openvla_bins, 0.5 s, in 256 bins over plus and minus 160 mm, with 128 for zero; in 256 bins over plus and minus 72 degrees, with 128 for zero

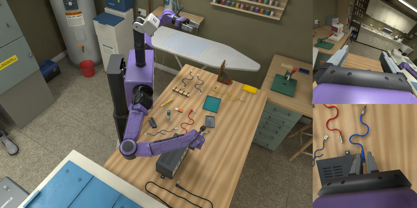R 236 247 1334, 21 33 92, 86 38 -34, 17. L 249 -506 1454, 82 49 -30, -54 48 -69, 94. Base. Camera 1267, 0 -67 -74

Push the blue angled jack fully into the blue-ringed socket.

127 150 133 128 128 128 46 128 128 128 128 128 128 255 128 128 128
